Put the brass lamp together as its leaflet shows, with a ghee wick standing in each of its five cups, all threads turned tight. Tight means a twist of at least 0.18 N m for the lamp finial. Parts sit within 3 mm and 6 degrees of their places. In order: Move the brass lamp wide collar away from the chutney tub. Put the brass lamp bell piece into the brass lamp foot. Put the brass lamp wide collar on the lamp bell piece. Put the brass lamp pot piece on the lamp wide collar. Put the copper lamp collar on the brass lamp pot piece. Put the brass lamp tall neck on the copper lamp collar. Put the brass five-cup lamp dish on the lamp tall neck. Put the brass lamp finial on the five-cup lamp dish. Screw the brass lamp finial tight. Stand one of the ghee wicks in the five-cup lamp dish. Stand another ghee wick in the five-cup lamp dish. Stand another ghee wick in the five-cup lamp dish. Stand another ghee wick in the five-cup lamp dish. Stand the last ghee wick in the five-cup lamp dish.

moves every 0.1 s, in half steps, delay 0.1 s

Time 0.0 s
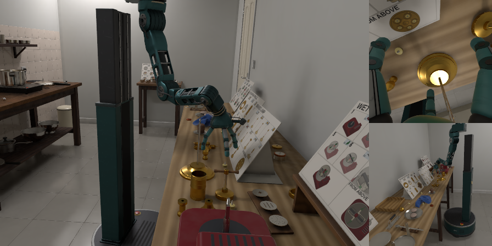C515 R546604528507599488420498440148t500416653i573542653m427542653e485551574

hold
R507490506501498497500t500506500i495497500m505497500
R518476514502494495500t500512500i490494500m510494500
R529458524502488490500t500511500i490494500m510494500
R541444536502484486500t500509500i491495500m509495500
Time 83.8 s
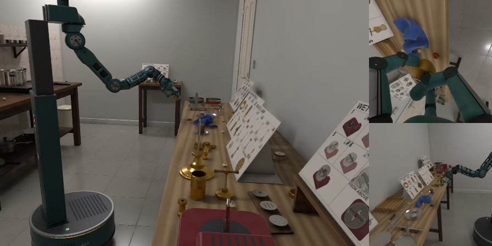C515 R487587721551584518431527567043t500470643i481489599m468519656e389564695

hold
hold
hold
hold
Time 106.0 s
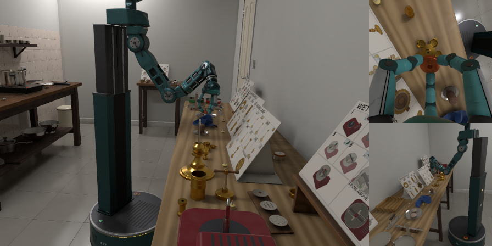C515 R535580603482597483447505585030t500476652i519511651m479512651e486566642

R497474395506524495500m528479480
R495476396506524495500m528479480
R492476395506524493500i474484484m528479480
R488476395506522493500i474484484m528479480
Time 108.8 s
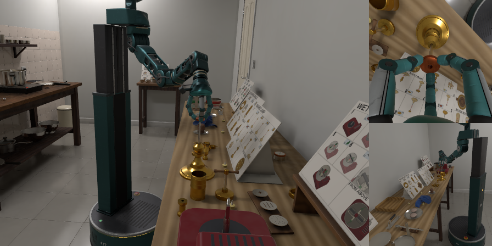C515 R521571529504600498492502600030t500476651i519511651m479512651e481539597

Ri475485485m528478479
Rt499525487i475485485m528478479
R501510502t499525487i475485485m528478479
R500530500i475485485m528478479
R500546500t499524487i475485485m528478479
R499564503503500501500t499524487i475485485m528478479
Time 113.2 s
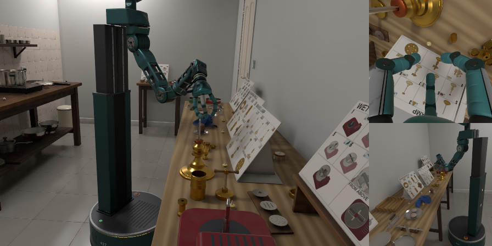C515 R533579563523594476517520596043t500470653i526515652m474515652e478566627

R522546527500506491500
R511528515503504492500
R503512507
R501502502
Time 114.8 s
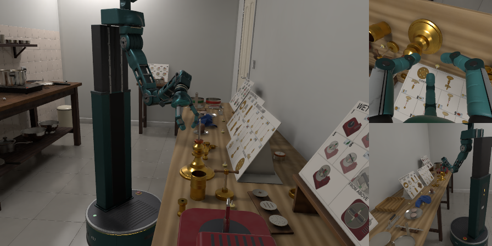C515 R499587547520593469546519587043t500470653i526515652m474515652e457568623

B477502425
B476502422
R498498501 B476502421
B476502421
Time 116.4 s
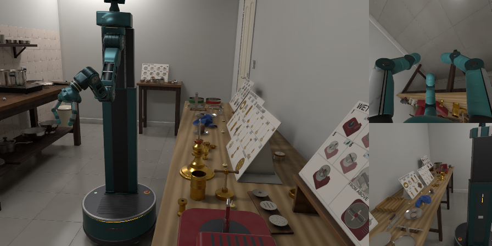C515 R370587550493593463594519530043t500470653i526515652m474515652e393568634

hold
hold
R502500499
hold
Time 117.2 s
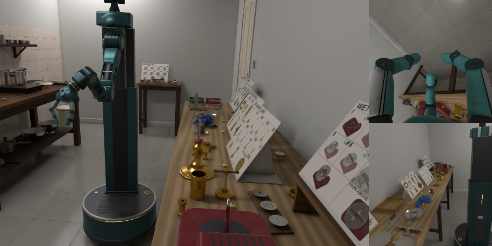C515 R369587550493593464594519529043t500470653i526515652m474515652e393568634

B531499467
R498506490 B536498459
B530499465
B516499482
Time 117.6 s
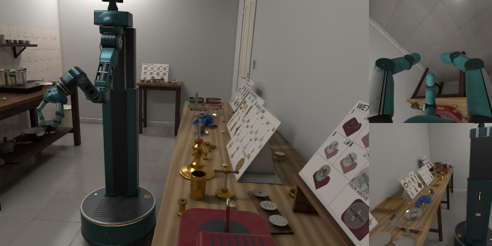C515 R357587539489593465596519521043t500470653i526515652m474515652e388568623

R502494510
hold
hold
hold
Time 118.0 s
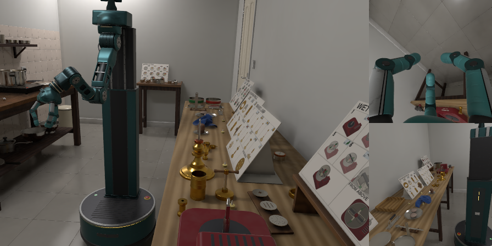C515 R354586539489593464596519519043t500470653i526515652m474515652e386568619

hold
R497504495
hold
hold
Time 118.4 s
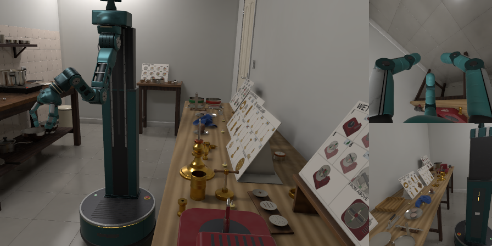C515 R354587538489593465596519519043t500470653i526515652m474515652e386568619

hold
B500500500
B504500504
B513500513
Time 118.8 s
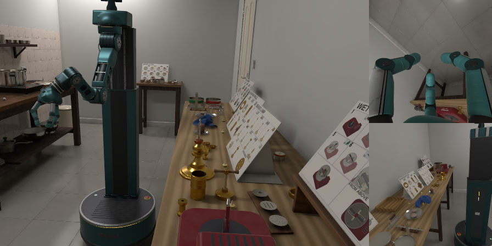C515 R354587537489593464596519519043t500470653i526515652m474515652e386568619

B523500523
B531501533
R503504492 B539502543
R504504494 B548502550
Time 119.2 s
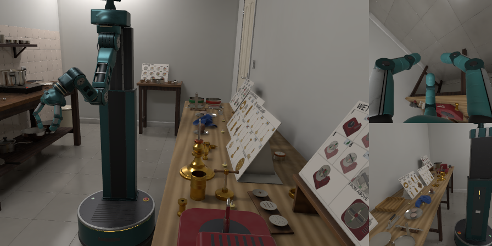C515 R369587522493593463594519529043t500470653i526515652m474515652e393568605

B555503554
R503502496 B559503561
B563504565
B567504568
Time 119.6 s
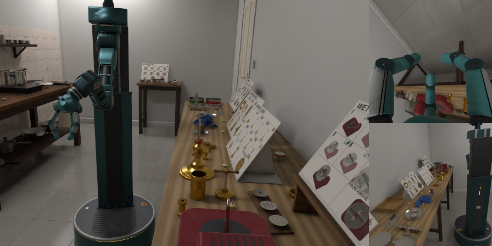C515 R401587494499593463587519545043t500470653i526515652m474515652e409568581

B569504569
R504500500 B568505570
R503500501 B567505569
B564504564
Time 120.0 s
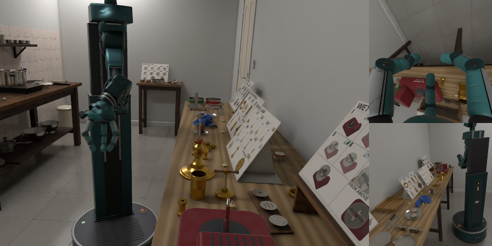C515 R445587470507593464575519563043t500470653i526515652m474515652e434568557

B560504560
B555503556
B549503549
B541502541
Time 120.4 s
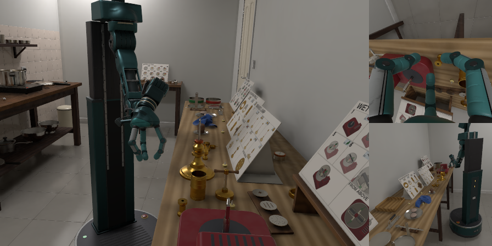C515 R484587457513593466563519575043t500470653i526515652m474515652e458568541

B533502532
R495496503 B524501523
B514501514
hold
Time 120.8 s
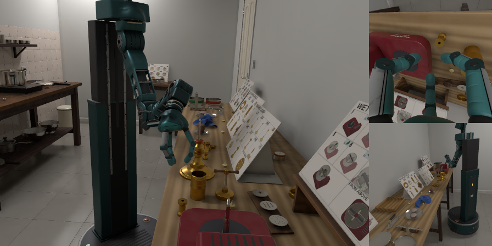C515 R501588454516593467557519580043t500470653i526515652m474515652e469568535

R495496503
hold
hold
R502502499
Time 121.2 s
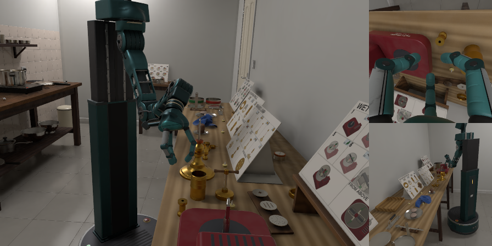C515 R500587454516593466557519580043t500470653i526515652m474515652e469568535

hold
hold
hold
R500502500
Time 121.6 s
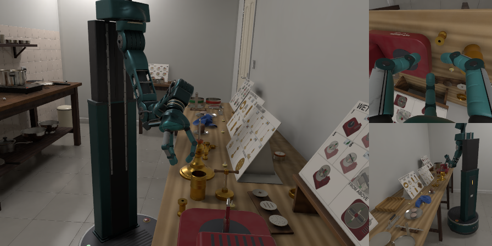C515 R501587454516593467557519580043t500470653i526515652m474515652e469568535

R506518495503506501500
R515538489504512505500
R521558483505518506500
R523568483505520506500
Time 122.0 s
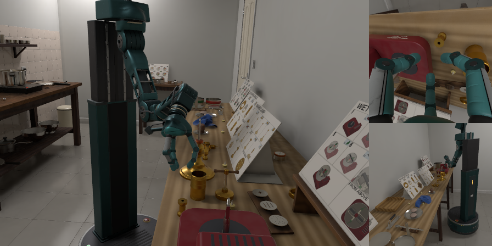C515 R503595452511594468563518575043t500470653i526515652m474515652e472566534

R516560488503518507500
R510542493501512506500
R504522500500506504500
hold
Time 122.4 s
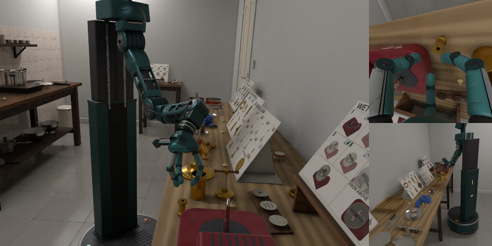C515 R506605450503595469569520569043t500470653i526515652m474515652e476563532

R500500500
hold
hold
R498522501
R498546501
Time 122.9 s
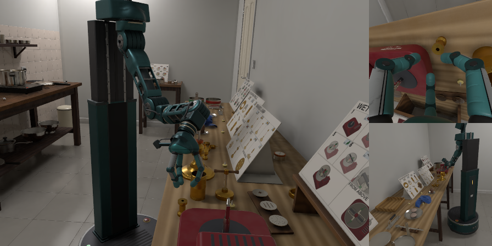C515 R506607450503595469569520569043t500470653i526515652m474515652e475563532

R498564501
R501570502
R501562502
R500544500
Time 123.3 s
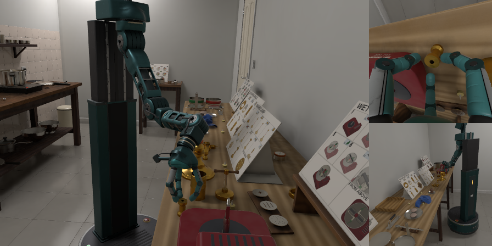C515 R506621451503595469569520569043t500470653i526515652m474515652e475563532

R500532500
R498526501
R500514500
R500504500
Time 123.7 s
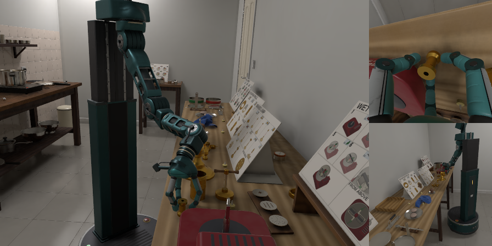C515 R505627451503595469569520569043t500470653i526515652m474515652e476563532

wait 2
Rt500506500i495497500m504498501
Rt500512500i491495500m509495501
Rt500512500i490494500m510494500
Rt500513500i489494500m511493500
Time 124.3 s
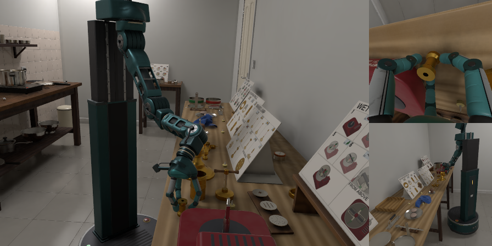C515 R505626451503595469569520569034t500476653i522513653m477513653e476563532

Rt500506500i491495500m505497500
Rt500499500i495497500m501499500
Rt500507496i493496496m509495495
Rt500517491i482490488m520488487
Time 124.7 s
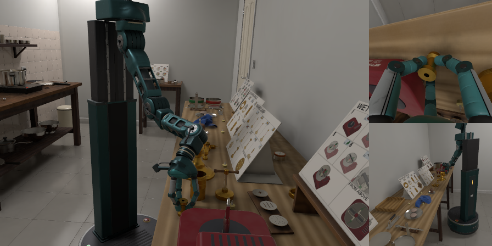C515 R505626451503595469569520569019t500482654i515508654m484510654e476563532

Rt500523487i476486482m527484481
Rt500523487i474485481m529483479
Ri474485480m530482478
Rt500523486i474485480
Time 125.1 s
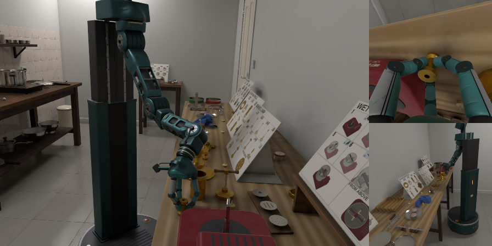C515 R505627451503595469569520569014t500486652i513507652m485509652e476563532

Rt500524486i473485480m531482477
Rm531481476
Rt500525485i473485479m532481475
R500494500i472484479m533480475
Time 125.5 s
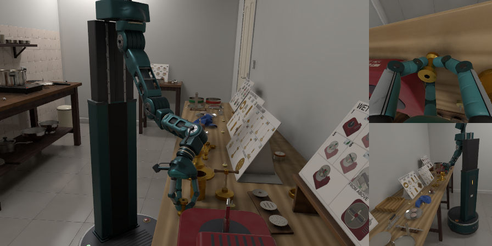C515 R505627451503595469569520569014t500486652i512507651m485509652e476563532

R500484500m533480475e500484500
R500468500e500466500
R500454500m532480475e498458501
R501444502e497462504
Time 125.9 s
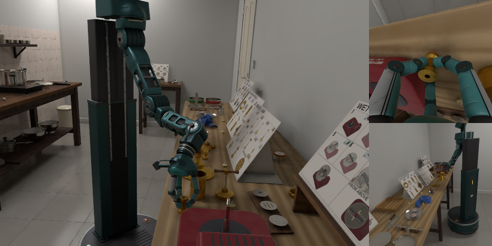C515 R505622450503595469569520569014t500486652i512507651m485509652e476557532

R499450503i472485479m532480474e498462501
R498458501e498460501
R500462500i472485479m532480474e499458498
R500458500i472485479m532480474e500460500
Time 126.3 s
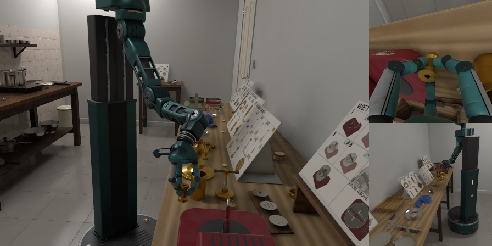C515 R505611451503595469569520569014t500486652i512507651m485509652e475549532

R500458500i472485479m532480474e500460500
R498470501t499525485i472485479m532480474e499458498
R500486500t499525485i472485479m532480474e501472497
Rt499525485i472485479m532479474e499490498
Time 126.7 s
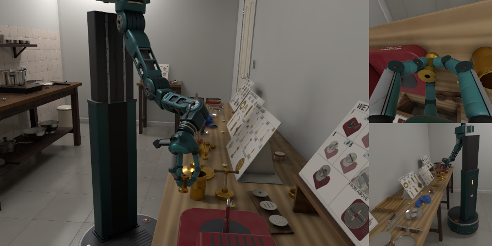C515 R505604451503595469569520569014t500486652i512507651m485509652e476540532

Rt499525485i472485479m532479474
Rt499525485i472485479m532479474
Rt499525485i472485479m532479474
R498496501t499525485i472485480m532479474
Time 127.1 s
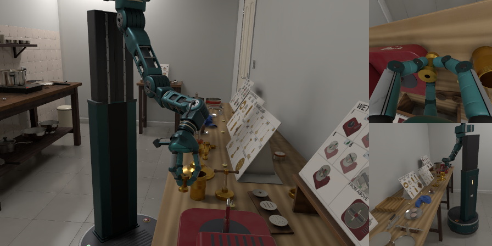C515 R506604450503595469569520569014t500486652i512507651m485509652e476540532

R485488496498500496500t499525485i472485480m532479474
R467476491495500494500t499525485i472485480m532479474
R440468486489502492500t499525485i472485480m532479474
R420464481486502489500t499525485i472485480m532479474
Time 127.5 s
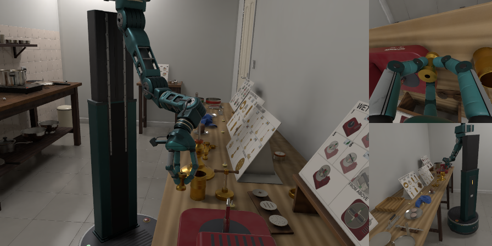C515 R501601449506594467570520569014t500486652i512507651m485509652e469545535

R408462479484502490500t499525485i472486480m532479474
R406458479481504493500t499525485i472486479m532479473
R410460483482506495500t499525485i472486479m532478473
R418466490483508497500t499525485i472486479m532478473
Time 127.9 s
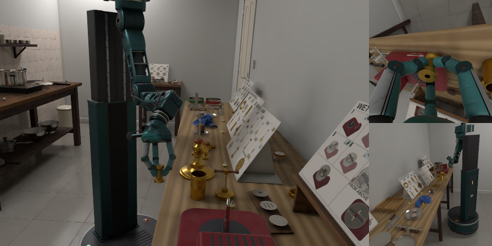C515 R481592444511588455573523564014t500486652i512507651m485509652e457552541

R433474494488508497500t499525485i472486480m532478474
R452480496490506498500t499525485i472486480m532478473
R475488499495504498500t499525485i472486480m532478473
Rt499525485i472486480m532478473
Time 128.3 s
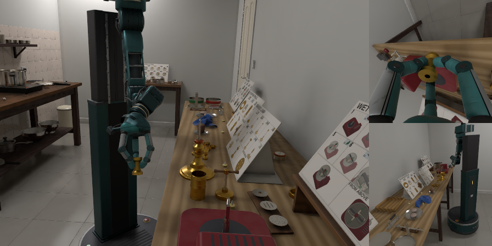C515 R468587443511584447577527558014t500486652i512507651m485509652e452555545

R500500500t499525485i472486480m532478473
Rt499525485i472486480m532478473
Rt499525485i472486480m532478473 B500500500
Rt499525485i472486480m532478473 B496500503
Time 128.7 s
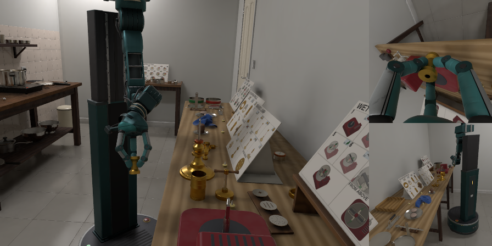C515 R468587443511584447577527558014t500486652i512507651m485509652e452555545

Rt499525485i473486481m532478473 B487500510
Rt499525485i473486481m532478473 B476499522
R496494506t499525485i473486481m532478473 B466499536
Rt499525485i473486481m532478473 B458497546
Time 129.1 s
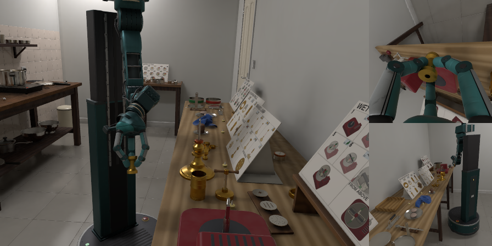C515 R465588446511584447576527559014t500486652i512507651m485509652e449555549

R497494508t499525485i473487481m532478473 B450496552
Rt499525485i473487481m532478472 B443495555
Rt499525485i473487481m532478472 B438495556
R498498501t499525485i473487481m532478473 B435494557
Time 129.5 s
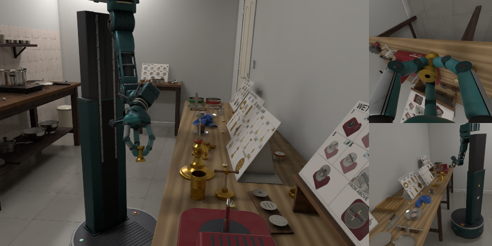C515 R469587472519584449567527569014t500486652i512507651m485509652e436555573

Rt499525485i473487481m531478474 B433494557
Rt499525484i473487481m531478473 B432494554
Rt499525485i473487481m531478473 B433494551
Rt499525485i473487481m532478473 B436495548
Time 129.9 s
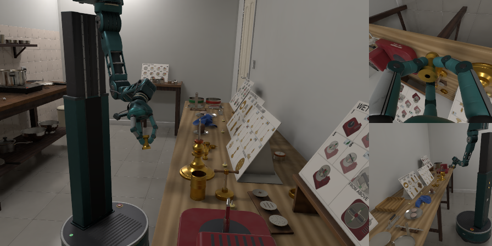C515 R468587502527584453555527579014t500486652i512507651m485509652e418555596

Rt499525485i473487481m531478473 B441495542
Rt499525485i473487481m531478473 B448496537
Rt499525485i473487482m531478473 B455496531
R503502496t498525485i473487482m531478473 B463497524
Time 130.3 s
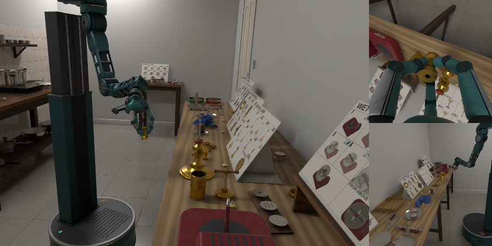C515 R462587526534584457543527586014t500486652i512507651m485509652e401555611

R503502496t498525485i474487482m531478473 B472497516
R500500496t498525485i473487482m531478473 B482498508
Rt498525485i473487482m531478473 B493498501
Rt498525485i473487482m531477473
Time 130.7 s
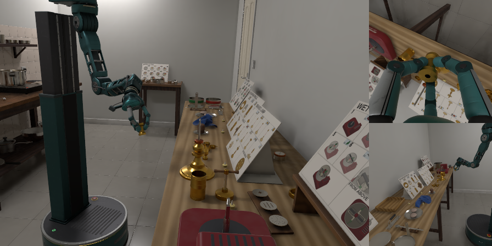C515 R457586535536584459539527588014t500486652i512507652m485508652e394555616

Rt498525485i473487482m531477473
R504502500t498525485i473487482m531477473
Rt498525485i474488482m531477473
Rt498525485i474488482m531477473
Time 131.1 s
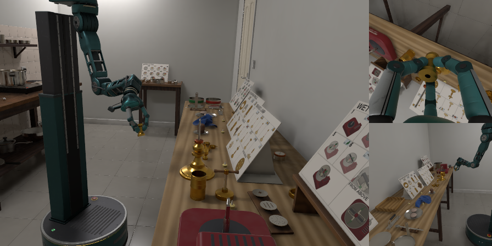C515 R457587533535584459539527588014t500486652i512507652m485508652e394555616

Rt498525485i474488482m531477473
Rt498525485i474488482m531477473
Rt498525485i474488482m531477473
Rt498525485i474488482m531477473
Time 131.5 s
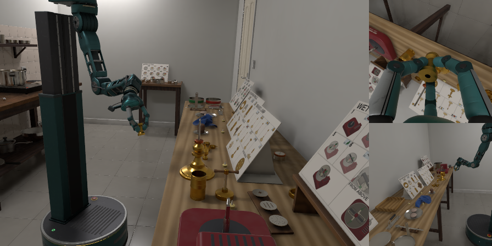C515 R457587534536584459539527588014t500486652i512507652m485508652e394555616

Rt498525485i474488482m531477473 B500500500
Rt498525485i474488482m531477473 B506500505
Rt498525485i474488482m531477473 B517500516
Rt498525485i474488482m531477473 B530501533
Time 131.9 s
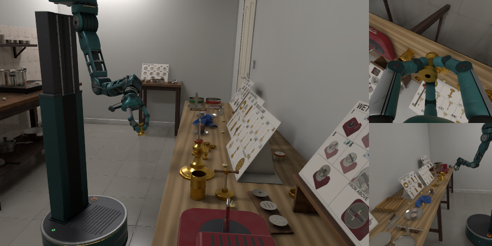C515 R458586534536584459539527588014t500486652i512507652m485508652e397555615

R513504498t498525485i474488483m531477473 B541502550
Rt498525485i474488483m531477473 B550503558
Rt498525485i474488483m531477473 B557504564
R502500504t498525485i474488483m531477473 B562505569
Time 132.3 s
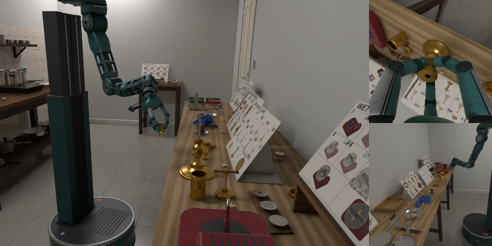C515 R490587542540584464528527592014t500486652i512507652m485508652e421555616

R498498505t498525485i474488483m531477473 B564506569
Rt498525485i474488483m531477473 B562506565
Rt498525485i474488483m531477473 B558506559
Rt498525485i474488483m531477473 B552505551
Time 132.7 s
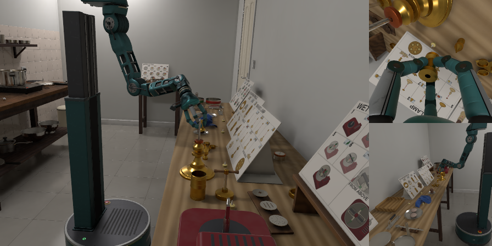C515 R534587564547584472509527596014t500486652i512507652m485508652e451555623

R496496500t498525485i474488483m531477473 B544504540
Rt498525485i474489483m531477473 B533503528
Rt498525485i474489483m531477472 B520503516
R491494495t498525485i474489483m531477472
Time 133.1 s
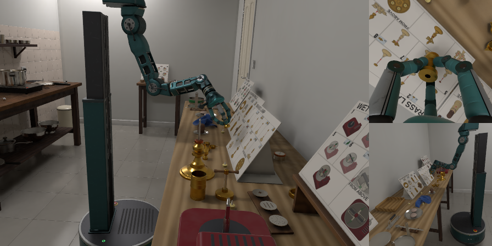C515 R559588582549584478497527596014t500486652i513507652m485508652e467555629

Rt498525485i474489483m531477472
Rt498525485i474489483m531477472
Rt498525485i475489483m531477472
Rt498525485i475489483m531477472
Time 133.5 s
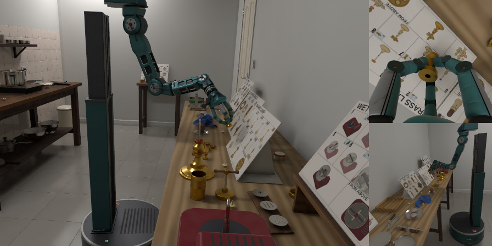C515 R558587581550584478498527596014t500486652i513507652m485508652e467555628

Rt498525485i475489483m531477472
Rt498525485i475489483m531477472
Rt498525485i475489483m531477472
Rt498525485i475489483m531477472
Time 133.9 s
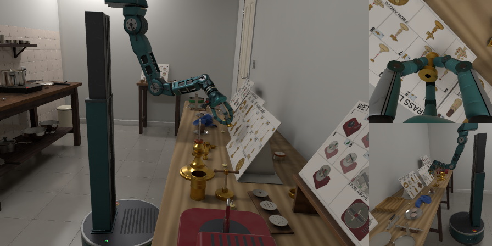C515 R559587582550584478497527596014t500486652i513507652m485508652e467555629

Rt498525485i475489483m531477472
R498498496t498525485i475489483m531476472 B500500500
R490490483502506504500t498525485i475489483m531476472
R479480466502512508500t498525485i475489483m531476472
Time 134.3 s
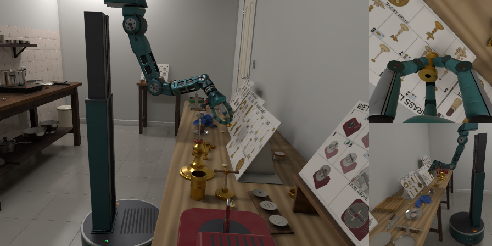C515 R558587581549584478498527596014t500486652i513507652m485508652e467554628

R466468447502516513500t498525486i475489484m531476473
R455460433502518514500t498525486i475489484m531476473
R448456427504518518500t498525485i475489484m531476472
R443452427504516518500t498525485i475489484m531476472
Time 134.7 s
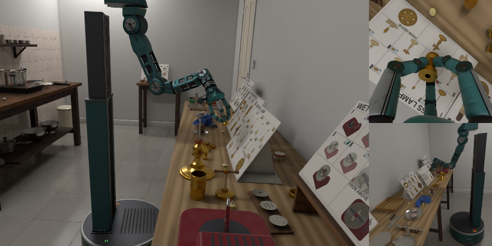C515 R550580568538589474507525597014t500486652i513507652m485508652e471552622

R440450431508512516500t498525485i475489484m531476472
R437450433510510517500t498525485i475490484m531476472
R435448433513508514500t498525485i475490484m531476472
R434450436514506511500t498525485i475490484m531476472
